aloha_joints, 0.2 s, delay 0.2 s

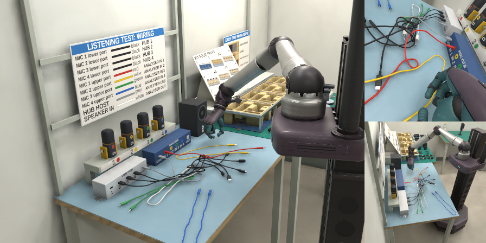R joints 76 81 40 66 -10 61 -102, 420 -344 45, -12 9 -99, 61 79 0, 8, tips 18 30 106, 18 63 108, 6 44 74, -10 40 66, -21 39 59. Torso joints 774. Base. Camera 123 1210 729, 26 -90 -35, -96 -27 -4
[1.331, 1.411, 0.705, 1.151, -0.176, 1.065, -1.787, 0.09, 0.018, 0.030, 0.106, 0.018, 0.063, 0.108, 0.006, 0.044, 0.074, -0.010, 0.040, 0.066, -0.021, 0.039, 0.059, 0.774, 0.000, 0.000, 0.000]

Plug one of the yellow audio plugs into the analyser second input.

[1.210, 1.473, 0.683, 0.953, -0.340, 1.413, -2.126, 0.09, 0.018, 0.030, 0.106, 0.018, 0.063, 0.108, 0.006, 0.044, 0.075, -0.010, 0.040, 0.066, -0.022, 0.040, 0.059, 0.774, 0.000, 0.000, 0.000]
